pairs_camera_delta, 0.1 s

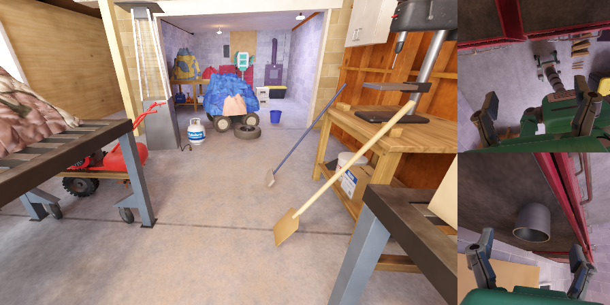R 799 -3808 8083, -39 48 78, -77 29 -56, 116. L 377 -3921 7907, 2 90 43, 100 -1 -1, 116. Base. Camera 1344, -2 -90 -43

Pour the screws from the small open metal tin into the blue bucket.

R: position x=-9 y=+13 z=+22 rotation rx=-0.1 ry=-0.1 rz=+0.2 | L: position x=+0 y=+0 z=+0 rotation rx=+0.0 ry=+0.1 rz=-0.1 | base forward=+0 left=+0 turn_left=+0.0
